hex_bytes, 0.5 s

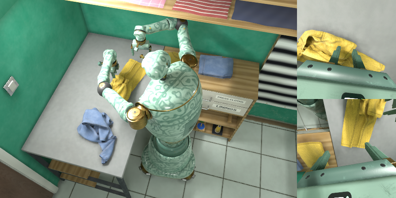R -81 1295 1208, -1 100 0, -99 -1 11, 110. L -290 1436 1141, 1 100 0, 14 0 99, 36. Base. Camera 1501, -2 84 54, 100 2 0

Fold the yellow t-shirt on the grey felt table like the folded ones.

8008008008008008000008378517F67F77F2A71AC2800800800
